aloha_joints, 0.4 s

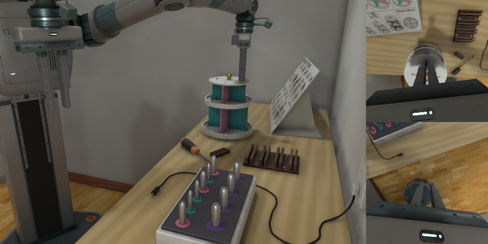R joints 100 24 -84 105 -79 98 -102, 552 -56 272, 0 0 -100, 6 -100 0, 22. L joints 107 7 96 92 73 82 124, 471 660 233, 0 0 -100, 65 -76 0, 7. Torso joints 674. Base. Camera 1252 -256 456, -74 59 -32, 63 78 -1
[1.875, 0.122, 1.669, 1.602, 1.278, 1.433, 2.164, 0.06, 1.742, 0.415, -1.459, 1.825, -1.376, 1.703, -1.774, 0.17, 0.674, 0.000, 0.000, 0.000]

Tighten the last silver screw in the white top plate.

[1.911, 0.127, 1.705, 1.600, 1.238, 1.396, 1.777, 0.00, 1.743, 0.415, -1.458, 1.825, -1.375, 1.703, -1.773, 0.17, 0.673, 0.000, 0.000, 0.000]
